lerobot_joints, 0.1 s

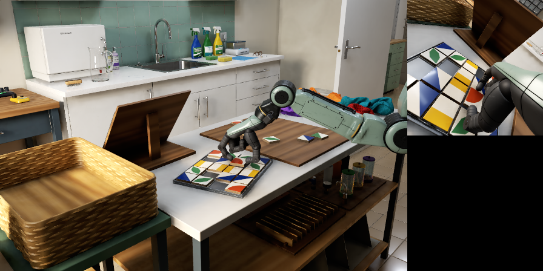R joints -43 8 105 -4 -76 12, 479 378 21, -3 4 -100, 85 53 0, 25, tips 22 25 129, 23 86 131, 8 54 76, -13 51 67. Torso joints 673. Base. Camera -402 1028 488, 82 -48 -32, -51 -86 -2
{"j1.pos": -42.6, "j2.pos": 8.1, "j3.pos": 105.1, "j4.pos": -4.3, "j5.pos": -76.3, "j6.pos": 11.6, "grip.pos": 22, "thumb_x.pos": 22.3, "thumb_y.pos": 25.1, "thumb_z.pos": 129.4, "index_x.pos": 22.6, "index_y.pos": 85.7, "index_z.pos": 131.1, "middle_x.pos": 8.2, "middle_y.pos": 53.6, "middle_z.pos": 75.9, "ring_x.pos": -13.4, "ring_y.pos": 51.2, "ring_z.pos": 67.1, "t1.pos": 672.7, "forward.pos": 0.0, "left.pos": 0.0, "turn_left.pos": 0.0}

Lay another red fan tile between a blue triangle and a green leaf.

{"j1.pos": -42.1, "j2.pos": 7.7, "j3.pos": 104.6, "j4.pos": -3.3, "j5.pos": -75.2, "j6.pos": 11.5, "grip.pos": 9, "thumb_x.pos": 22.1, "thumb_y.pos": 30.9, "thumb_z.pos": 127.4, "index_x.pos": 23.7, "index_y.pos": 77.8, "index_z.pos": 128.6, "middle_x.pos": 8.2, "middle_y.pos": 53.8, "middle_z.pos": 76.4, "ring_x.pos": -13.4, "ring_y.pos": 51.2, "ring_z.pos": 67.0, "t1.pos": 672.7, "forward.pos": 0.1, "left.pos": 0.0, "turn_left.pos": 0.0}
